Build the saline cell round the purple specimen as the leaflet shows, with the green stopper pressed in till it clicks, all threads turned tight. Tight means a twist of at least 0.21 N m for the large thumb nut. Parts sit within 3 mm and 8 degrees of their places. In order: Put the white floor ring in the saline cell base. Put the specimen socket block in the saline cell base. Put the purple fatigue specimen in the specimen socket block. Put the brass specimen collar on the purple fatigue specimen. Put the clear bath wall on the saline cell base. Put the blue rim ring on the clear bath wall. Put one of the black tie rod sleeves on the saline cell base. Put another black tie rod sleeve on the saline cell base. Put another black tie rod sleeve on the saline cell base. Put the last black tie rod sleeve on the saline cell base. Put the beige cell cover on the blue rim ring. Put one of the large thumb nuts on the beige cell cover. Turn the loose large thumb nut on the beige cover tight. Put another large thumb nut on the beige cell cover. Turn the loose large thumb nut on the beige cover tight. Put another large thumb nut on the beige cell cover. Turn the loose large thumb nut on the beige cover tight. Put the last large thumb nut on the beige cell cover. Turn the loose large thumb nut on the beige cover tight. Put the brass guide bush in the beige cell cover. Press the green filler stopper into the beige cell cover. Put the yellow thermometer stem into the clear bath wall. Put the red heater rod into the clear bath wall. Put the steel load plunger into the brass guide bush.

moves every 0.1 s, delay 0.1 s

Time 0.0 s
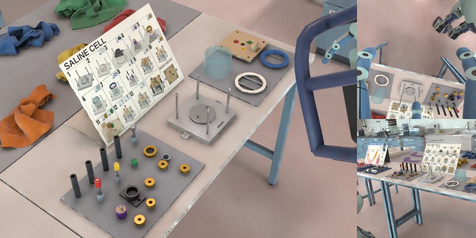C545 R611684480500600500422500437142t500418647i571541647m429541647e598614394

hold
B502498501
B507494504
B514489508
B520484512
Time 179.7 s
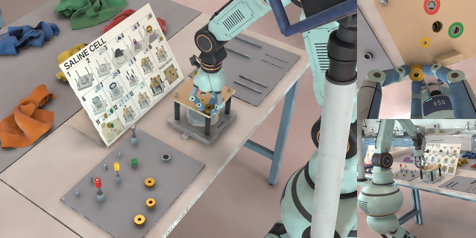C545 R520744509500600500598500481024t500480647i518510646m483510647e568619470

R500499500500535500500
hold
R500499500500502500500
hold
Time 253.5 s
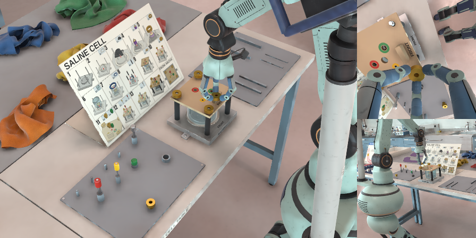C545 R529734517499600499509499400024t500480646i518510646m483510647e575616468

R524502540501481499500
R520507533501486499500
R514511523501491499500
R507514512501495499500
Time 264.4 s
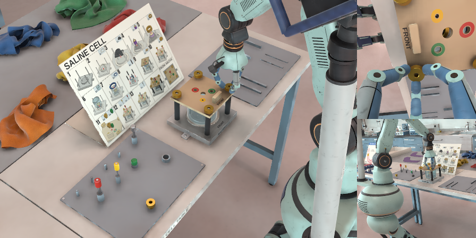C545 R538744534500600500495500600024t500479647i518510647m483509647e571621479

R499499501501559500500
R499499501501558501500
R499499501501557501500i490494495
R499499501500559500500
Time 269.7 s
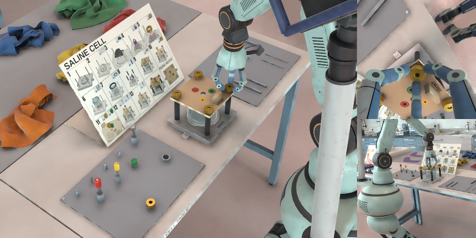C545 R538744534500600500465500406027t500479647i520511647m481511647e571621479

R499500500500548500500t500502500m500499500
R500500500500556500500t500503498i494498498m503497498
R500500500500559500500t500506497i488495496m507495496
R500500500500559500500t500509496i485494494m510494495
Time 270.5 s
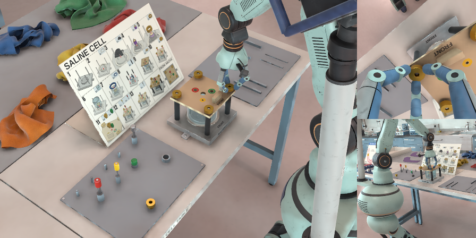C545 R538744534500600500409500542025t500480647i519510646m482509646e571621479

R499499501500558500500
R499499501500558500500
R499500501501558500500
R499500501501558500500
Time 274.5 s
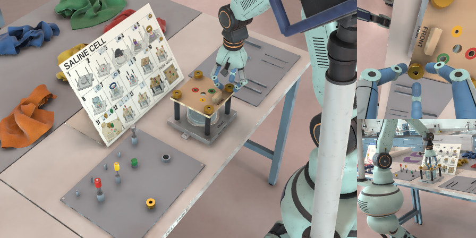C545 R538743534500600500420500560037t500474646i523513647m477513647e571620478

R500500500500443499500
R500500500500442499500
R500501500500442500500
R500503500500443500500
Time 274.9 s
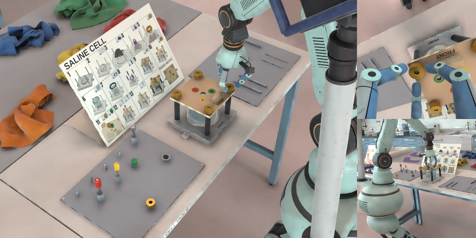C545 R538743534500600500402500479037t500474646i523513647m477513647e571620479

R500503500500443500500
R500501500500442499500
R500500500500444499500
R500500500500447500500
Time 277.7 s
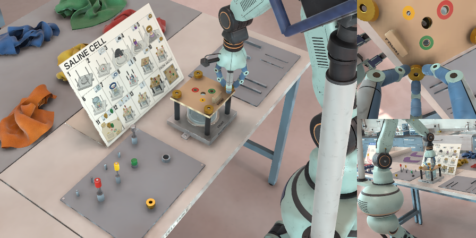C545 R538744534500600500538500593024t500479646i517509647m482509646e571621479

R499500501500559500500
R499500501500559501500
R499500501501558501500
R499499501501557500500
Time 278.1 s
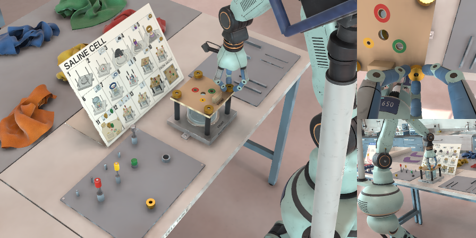C545 R538744533500600500595500530024t500480646i517510647m482509646e571621479

R499499501500557500500
R499500501500558500500i491492495m511495495
R499500501500559500500
R499499501500554500500
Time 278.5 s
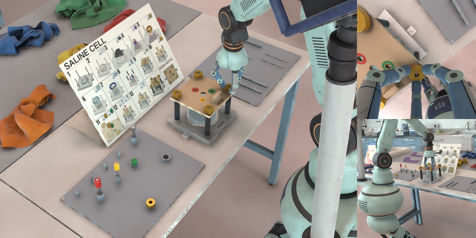C545 R538744533500600500584500446024t500480646i518509647m483510646e571621479

R500499502501533500500
R500500502501511500500
hold
hold
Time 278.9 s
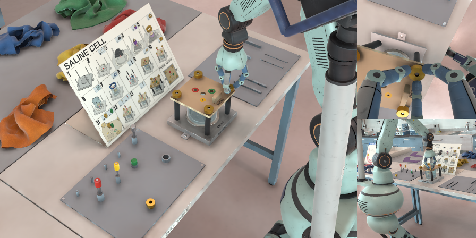C545 R538744533500600500565500424024t500481646i519509647m483511646e571621479

R500500501500500500500
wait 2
Ri489492495m510493495
Rt500506497i490493495m508494496
R500500501500498500500t500503499i496497498m503497498
R500500501500495500500t500499500i501500500m500501500
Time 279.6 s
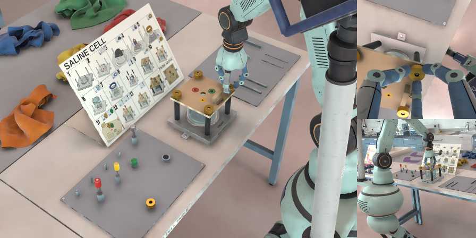C545 R538744533500600500564500424024t500480646i519509647m483511646e571621479

R500501501500488500500t500497500i503501500m498502500
R500503501500480500500t500495500i504502500m496503500
R500503501500466500500
R500502500500451500500t500498500
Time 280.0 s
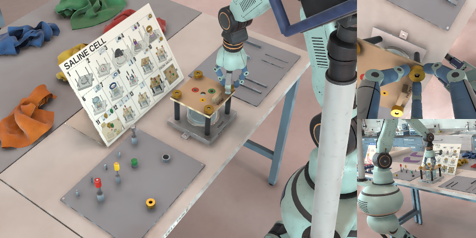C545 R538745534500600500580500441032t500477646i522511647m480513646e571621480

R500500500500443500500t500499500i502501500
R500500500500441500500t500499500m499500500
R500500500500442500500i500501499
R501500500500442500500
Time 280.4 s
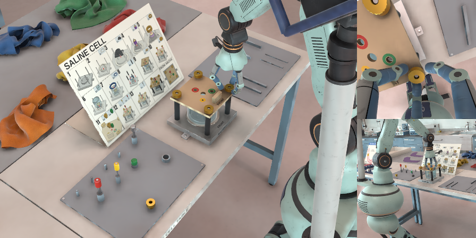C545 R538745534500600500598500521036t500475646i524512647m478514646e570621480

R500500500500442500500t500499501
R500500500500442500500
R500500500500442500500
R500500500500442499500
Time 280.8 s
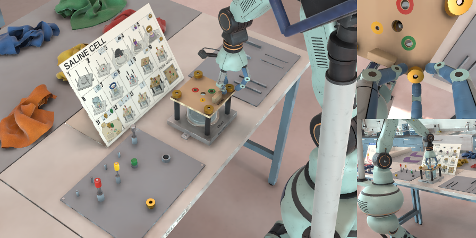C545 R538745534500600500547500588037t500474647i523513646m477514647e571621480

R500500500500441499500
R500500500499441500500
R500500500499442500500
R500500500500443500500
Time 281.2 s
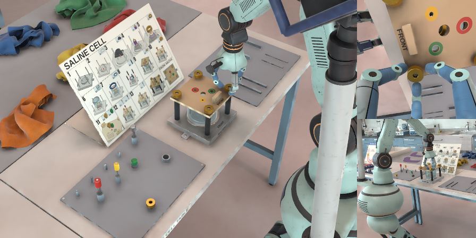C545 R538745534500600500461500592037t500474647i523513646m477514647e571621480

R500500500500462500500
R500500500500485500500
hold
hold
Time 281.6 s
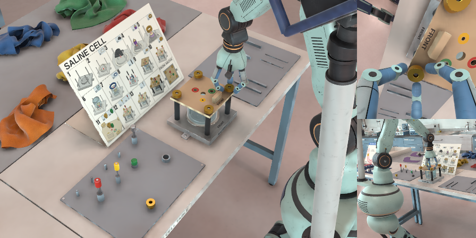C545 R538745534500600500425500566037t500474647i523513646m477514647e571621480

R500500500500502500500t500506499i496498500m504497500
R500500500500504500500
R500500500500509500500t500505500
R500500500500517500500t500499500i496498500m504497500
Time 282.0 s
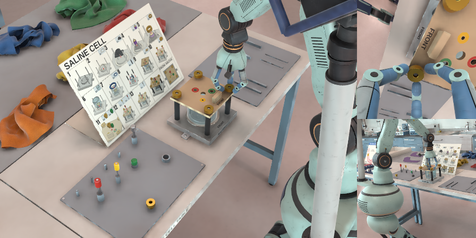C545 R538745534500600500428500569030t500477647i520511646m480511647e571621480

R500500500500531500500t500499500m504498500
R500500500500544500500i499499500m504498500
R500500500500551500500t500506498i496498498m505497498
R500500499500552500500t500514495i486492493m515491492
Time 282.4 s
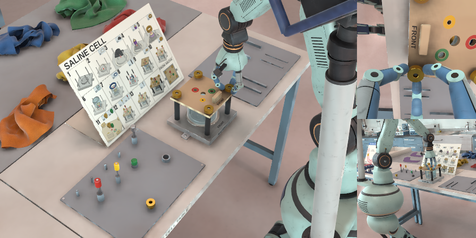C545 R538745534500600500472500596027t500476647i518510647m483511647e571621480

R500500499500552500500t500521490i477487486m523485484
R499500500500552500500t500521489i475486484m525483482
R499500500500553500500
R499500500501552500500t500520490
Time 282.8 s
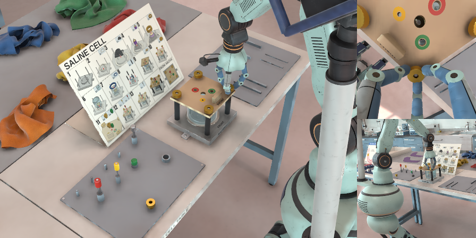C545 R538745534500600500548500588023t500480646i516510645m484511646e570621480

R499499500501552500500
R499499500500552501500
R499499501500552501500
R499499501500551500500
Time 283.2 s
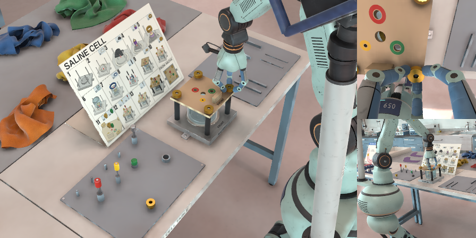C545 R538745534500600500596500528023t500480646i516510645m484511646e571621480

R499499501501552500500
R499499501501553500500
R498499501500552500500
R498499501500548500500
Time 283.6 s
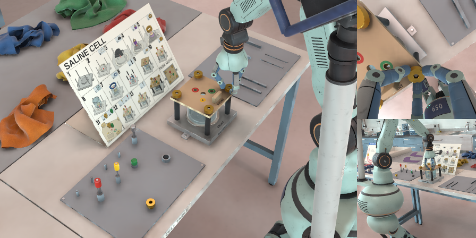C545 R538745533500600500588500452023t500480646i516510645m484511646e570621480

R499499501501530500500
R499499501501511500500
hold
hold
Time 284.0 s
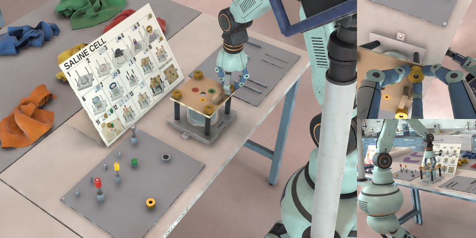C545 R538745533501600500564500424023t500480646i516510646m484511646e570621480

R499499501500497501500t500514493i481490489m519487488
R499499501500494501500t500505498i493496497m507495497
R499499502500487500500t500499500i501500500m499501500
R499499501500478500500t500497500i503501500m498502500
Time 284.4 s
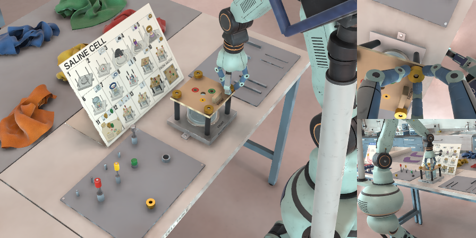C545 R538745533500600500569500427024t500480646i516511646m483512647e571621480

R499499501500464500500t500495500i504501500m497502500
R500500501501452500500t500496500
R500500500500445500500t500499500m499501499
R500500500500444500500
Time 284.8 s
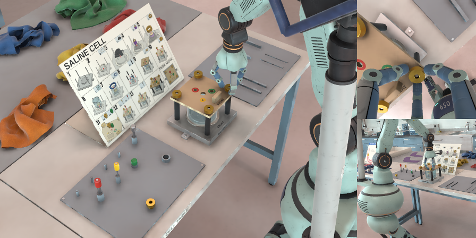C545 R538745534500600500598500478032t500475646i520512646m480514647e571621480

R500500500500446500500t500500501i501500500m498501500
R500500500500446500500t500499500i502501500m498500500
R500500500500445500500m498500500
R500500500500445500500t500499500m498499500
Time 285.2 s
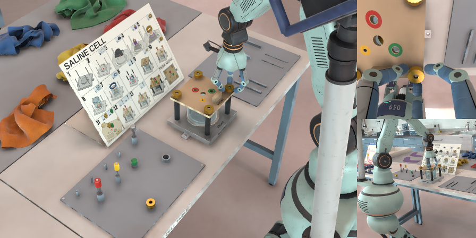C545 R538745534500600500582500557034t500475646i521513646m479514646e571621480

R500500500500445500500
R500500500500445500500
R500500500500446499500t500499500
R500500500500445499500
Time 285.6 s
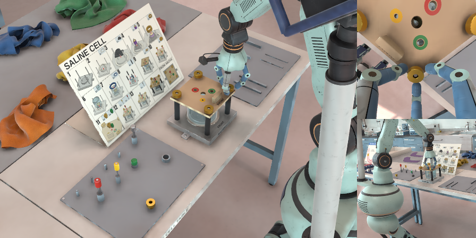C545 R538745534500600500514500599036t500474646i522513646m477513646e571621480

R500500500500445500500
R500500500499449500500
R500500500500468500500
R500500500500489500500
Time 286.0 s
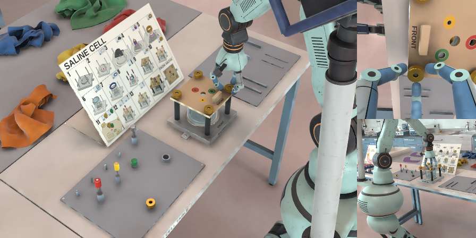C545 R538745534500600500442500581036t500473646i522513646m477513646e571621480

R500500500
hold
Rt500504500i497498500m504498500
R500500500500502500500
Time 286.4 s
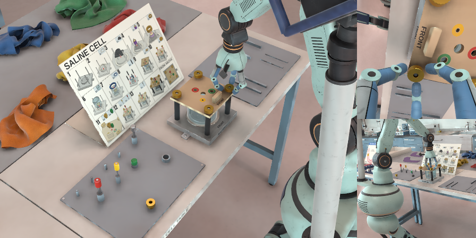C545 R538745534500600500438500579036t500474646i522513646m478513646e571621480

R500500500500505500500t500504500m504498500
R500500500500510500500t500504500i497498500m504498500
R500500500500516500500t500499500i497498500m504498500
R500500500500530500500m504497500
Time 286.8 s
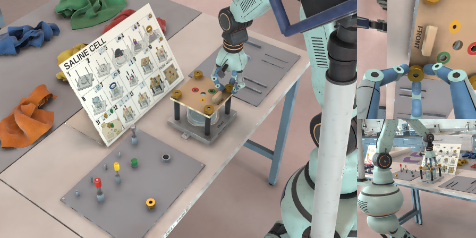C545 R538745534500600500451500587028t500477647i519511646m482511647e571621480

R499500500500543500500t500501500i501500500m500499500
R500500500500542500500t500510497i491495496m510494495
R500500500500534500500t500518493i482490490m519488488
R500500500500529500500t500522489i475486484m526483482
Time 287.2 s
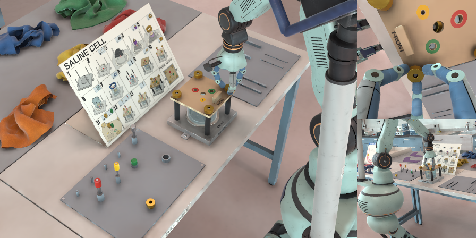C545 R538745534500600500506500600024t500478646i517509646m484512646e570621480

R500500500500528500500t500516492i483490490m518486488
R500500500500527500500t500514493i484491491m516486489
R499499500501528500500
R499499500501528500500m515485490
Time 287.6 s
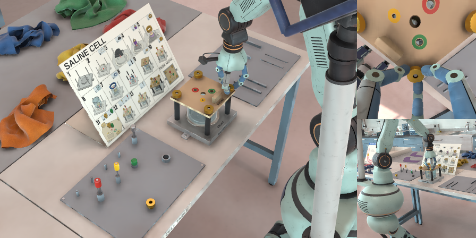C545 R538745534500600500547500588023t500479646i516509645m485512646e570621480

R499499499500528500500t500516493i483491491m517484489
R499499500500528501500t500518492i481490489m520483487
R499500500500528501500t500520490i478488486m522481484
R499499500500528500500m523481483
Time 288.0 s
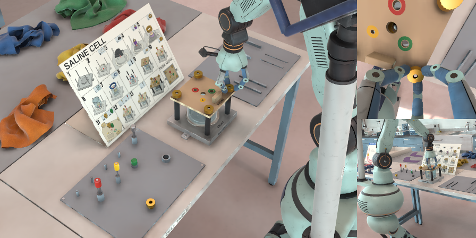C545 R538745534500600500579500562023t500479646i515510645m484512646e570621480

R499499500500528500500t500520490
R499499500500528500500i478487486m523480483
R499499500501528500500
R498499500501529500500
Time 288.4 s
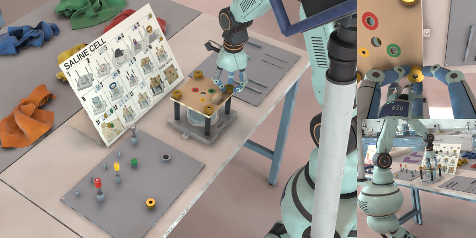C545 R538745534500600500597500523023t500479646i515510645m484512646e570621480

R498499500500528500500
R498499500500528500500
R498499500500528500500
R498499500501528501500
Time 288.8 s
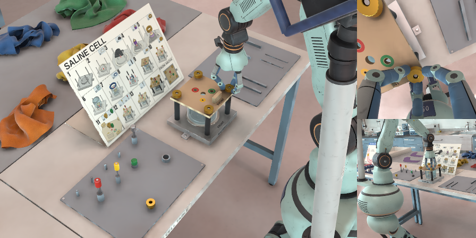C545 R538745534501600500598499481023t500480646i515510645m485512646e570621480

R498499500501528501500
R498499500500528500500
R498499501500528500500
R498499501500528500500i477487485m522479482
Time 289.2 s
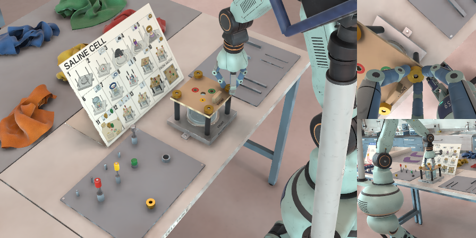C545 R539745534500600500582500443023t500480646i515510645m485512646e570621480

R498499501501527500500
R498499501501517500500
Rm521479484
hold
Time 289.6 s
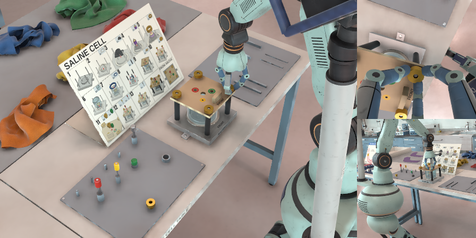C545 R539745533501600500565500424023t500480646i516510645m485512646e570621480

R498499501500500501500
hold
Ri477488485m521478483
R499500500500500500500
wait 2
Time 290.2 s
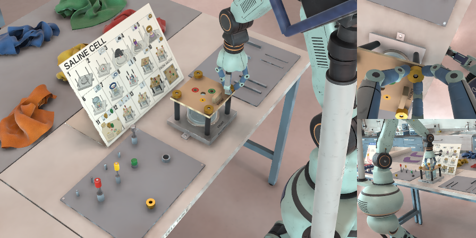C545 R539746533500600500564500423023t500479646i515509645m485512646e571621480

hold
R500500500
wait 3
R499500500i479490487m521479484
R498499501500498500500t500510496i489495495m511490494
R498498501500495500500t500499500i500500501m500500501
R498499501500487500500t500497500i502501500m498501500
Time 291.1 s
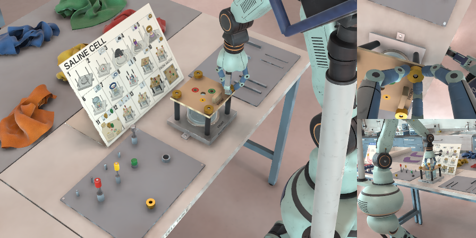C545 R539745533500600500566500425024t500479646i516510645m484512646e571621480

R498499501500479500500t500495500i503501500m496501500
R499500501500467500500i502500499m497501499
R499500501500457500500t500499500
R500500500500452500500
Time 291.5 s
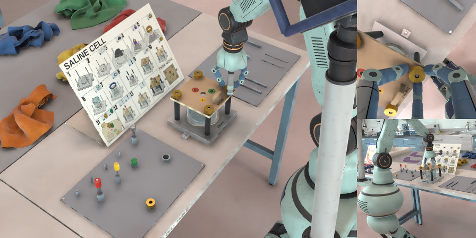C545 R538745534500600500590500456032t500474646i519512646m481514647e570621480

R500500500500451500500
R500500500500452500500i501500500m499500500
R500500500500452500500t500499500i502501500m498500500
R500500500500452500500
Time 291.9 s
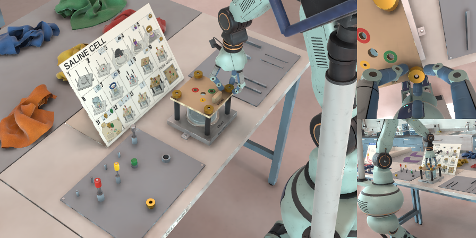C545 R538745534500600500596500527032t500475646i520512646m480514646e570621480

R500500500500455500500i502501501m498499500
R500500500500472500500i502501501
hold
Rm499500500
